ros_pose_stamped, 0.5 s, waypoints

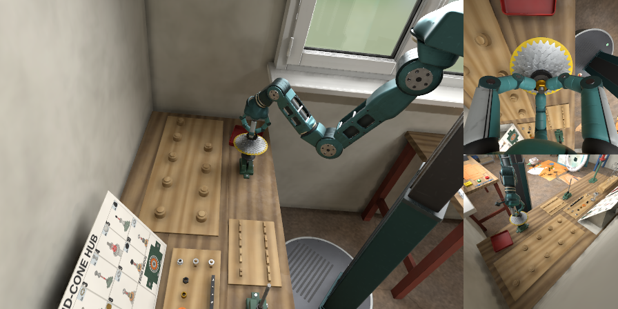R 500 100 195, 0 0 -100, -100 2 0, 20, tips 0 -18 137, 16 9 137, -15 9 136. Base. Camera -7 928 914, 44 -61 -66, -75 -65 11
pose: {position: {x: 0.5004, y: 0.1004, z: 0.1954}, orientation: {x: -0.699, y: 0.715, z: -0.002, w: 0.000}}
gripper: {position: 0.0195}
thumb: {thumb_x: 0.0000, thumb_y: -0.0181, thumb_z: 0.1365}
index: {index_x: 0.0158, index_y: 0.0091, index_z: 0.1366}
middle: {middle_x: -0.0155, middle_y: 0.0089, middle_z: 0.1364}
base: {forward: 0.0000, left: 0.0000, turn_left: 0.000}

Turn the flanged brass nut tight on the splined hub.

pose: {position: {x: 0.5004, y: 0.1007, z: 0.1950}, orientation: {x: -0.702, y: 0.713, z: -0.001, w: 0.000}}
gripper: {position: 0.0092}
thumb: {thumb_x: 0.0000, thumb_y: -0.0131, thumb_z: 0.1365}
index: {index_x: 0.0108, index_y: 0.0061, index_z: 0.1366}
middle: {middle_x: -0.0115, middle_y: 0.0069, middle_z: 0.1364}
